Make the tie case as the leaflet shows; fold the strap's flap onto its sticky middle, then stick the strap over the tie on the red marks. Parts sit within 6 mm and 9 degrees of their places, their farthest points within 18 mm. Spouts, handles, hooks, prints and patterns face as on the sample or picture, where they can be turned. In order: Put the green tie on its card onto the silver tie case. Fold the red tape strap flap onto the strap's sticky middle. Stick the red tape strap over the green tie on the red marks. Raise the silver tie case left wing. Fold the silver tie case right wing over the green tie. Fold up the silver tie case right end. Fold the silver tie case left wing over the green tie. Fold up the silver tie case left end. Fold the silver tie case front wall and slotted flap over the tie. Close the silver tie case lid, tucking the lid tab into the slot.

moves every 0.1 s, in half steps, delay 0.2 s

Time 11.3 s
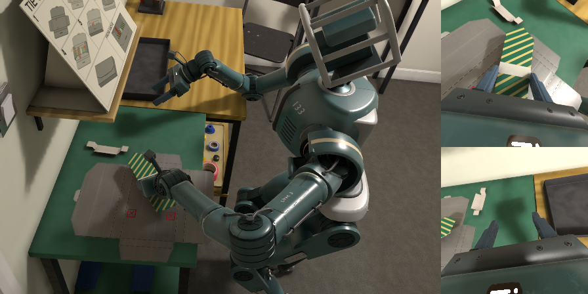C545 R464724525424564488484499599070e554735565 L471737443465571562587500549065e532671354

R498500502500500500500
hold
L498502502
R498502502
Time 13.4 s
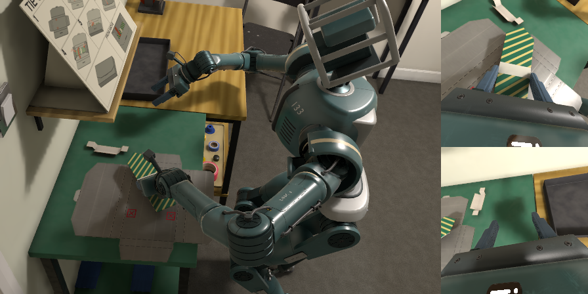C545 R463725525425565489484499599070e552711586 L470738445464571561586500551065e531669356

Re496444520
hold
Re498484504
hold
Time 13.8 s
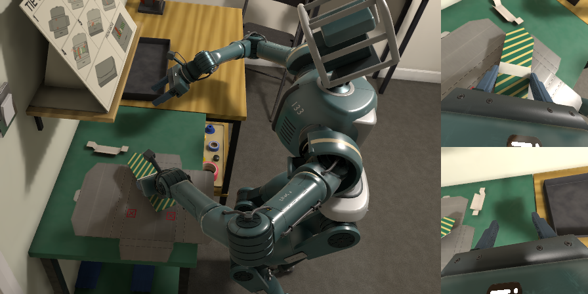C545 R463725526425565489484499599070e551702590 L470737445464571561586500551065e531669356

R500498500
hold
R498502494500500500485 L500500496500502500500
R490508468500506500500 L502502478500512500500
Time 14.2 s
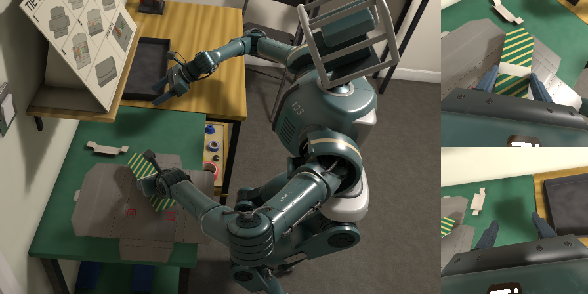C545 R463725526425565488484499599070e551700590 L470737445464571561586500551065e531669356

R480516438500510500500 L504502458500522500500e532542468
R473522416500514500500 L508502444500530500500e536548468
R469524408498516500500 L510502434500534500500
R469526402498516500500 L510500432500538500500
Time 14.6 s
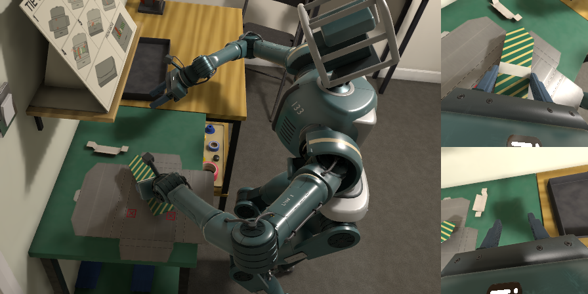C545 R461727519424565491487499599055e545702585 L471737441469571563590500544065e534673352

R467524398500518500500 L509500430500540500500
R469524402500516500500e441508396 L510500436500538500500
R473522412498514500500e449484410 L508500444500532500500
R479516430498512500500e459470428 L508500458498524500500
